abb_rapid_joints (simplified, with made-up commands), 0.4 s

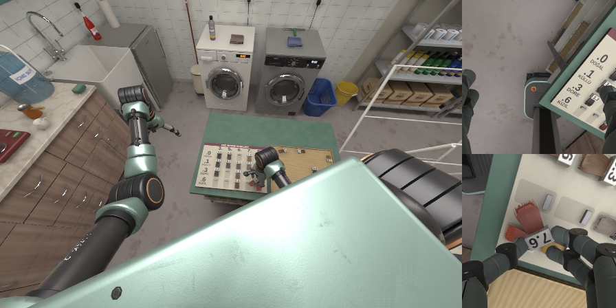R joints -18 8 111 8 -92 8, 319 -266 71, 0 1 -100, 100 -10 0, 20, tips 0 -20 146, 12 20 147, -12 15 146. L joints 44 -17 60 -12 -105 99, 615 92 251, 0 0 -100, 0 -100 0, 126, tips 0 75 145, 12 -74 147, -12 -74 147. Torso joints 945. Base. Head -24 60. Camera 114 -28 830, 45 -20 -87, -41 -91 0
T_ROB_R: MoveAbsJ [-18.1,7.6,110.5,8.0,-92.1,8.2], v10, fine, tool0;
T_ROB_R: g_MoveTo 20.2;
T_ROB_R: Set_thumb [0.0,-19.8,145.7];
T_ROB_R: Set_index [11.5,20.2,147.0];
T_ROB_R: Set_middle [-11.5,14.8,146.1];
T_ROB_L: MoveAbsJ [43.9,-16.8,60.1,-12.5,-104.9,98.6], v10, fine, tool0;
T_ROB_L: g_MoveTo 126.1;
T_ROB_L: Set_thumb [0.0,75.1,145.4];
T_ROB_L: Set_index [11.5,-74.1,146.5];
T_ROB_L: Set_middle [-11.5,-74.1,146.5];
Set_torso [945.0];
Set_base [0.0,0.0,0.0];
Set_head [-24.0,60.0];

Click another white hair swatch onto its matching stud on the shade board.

T_ROB_R: MoveAbsJ [-14.8,1.6,106.9,2.6,-92.5,-28.1], v80, fine, tool0;
T_ROB_R: g_MoveTo 6.0;
T_ROB_R: Set_thumb [0.0,-17.8,144.7];
T_ROB_R: Set_index [11.5,16.2,146.1];
T_ROB_R: Set_middle [-11.5,15.8,146.1];
Set_base [-0.1,0.0,0.0];
